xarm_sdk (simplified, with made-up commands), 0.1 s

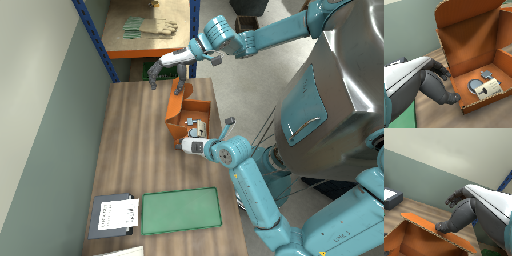R 569 -4 248, 25 43 -87, 96 2 28, 57, tips 15 11 125, 22 83 126, 4 83 125. L 461 105 88, 1 -43 -90, -100 -9 3, 51, tips 16 -14 124, 21 -79 125, 4 -80 125. Base. Camera 449 376 684, 4 -49 -87, -99 -12 2
right.set_servo_cartesian([568.6, -4.2, 247.9, 162.0, -23.8, 98.7])
right.set_gripper_position(507)
right.move_thumb(15.1, 10.6, 124.6)
right.move_index(21.6, 82.7, 125.9)
right.move_middle(3.8, 82.9, 125.4)
left.set_servo_cartesian([461.4, 104.9, 88.2, 178.2, -25.1, -83.9])
left.set_gripper_position(450)
left.move_thumb(15.8, -13.6, 124.2)
left.move_index(20.8, -79.3, 125.2)
left.move_middle(4.1, -79.6, 125.4)
base.move(0.0, 0.0, 0.0)

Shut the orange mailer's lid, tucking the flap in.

right.set_servo_cartesian([541.3, -3.9, 232.8, 163.6, -24.2, 98.1])
right.set_gripper_position(509)
right.move_thumb(15.1, 10.9, 124.5)
right.move_index(21.5, 82.9, 125.9)
left.set_servo_cartesian([460.4, 104.0, 79.4, 178.1, -24.9, -84.0])
left.set_gripper_position(444)
left.move_thumb(15.4, -13.8, 124.2)
left.move_index(20.8, -79.5, 125.2)
left.move_middle(4.1, -79.7, 125.4)
base.move(0.1, 0.2, 0.0)
